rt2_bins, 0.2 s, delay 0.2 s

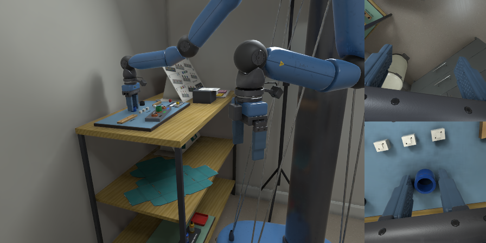R 542 -523 896, 0 0 -100, 59 81 0, 40. L 288 215 939, 0 0 -100, 0 100 0, 94. Base. Camera 578 749 1200, -21 -93 -30, -97 24 -5

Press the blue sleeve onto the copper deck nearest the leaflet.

0 128 128 128 128 128 128 255 128 128 128 128 128 128 0 128 128 128
